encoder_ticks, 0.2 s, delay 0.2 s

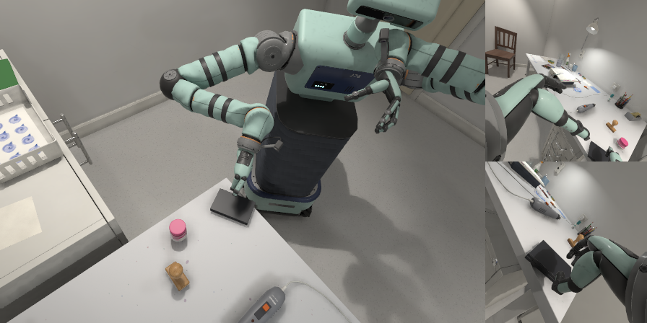R joints 40 73 -25 141 53 -109 114, 524 -284 44, 33 -9 -94, 90 -26 35, 19, tips 14 17 91, 14 61 92, 6 37 62. L joints 132 47 -63 139 100 -129 -139, 444 -41 316, 51 -75 -42, -83 -55 -3, 81, tips 13 10 103, 18 -89 104, 3 -89 105. Torso joints 91. Camera 909 -334 719, -58 7 -81, -6 99 13
2505,2879,1764,3653,2651,811,3345,19,14,17,91,14,61,92,6,37,62,3545,2588,1326,3631,3182,576,462,81,13,10,103,18,-89,104,3,-89,105,91

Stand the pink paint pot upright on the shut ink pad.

2516,2888,1783,3663,2690,790,3351,19,14,17,90,13,61,92,6,37,62,3546,2589,1327,3631,3183,577,461,81,13,10,103,18,-89,104,3,-89,105,90
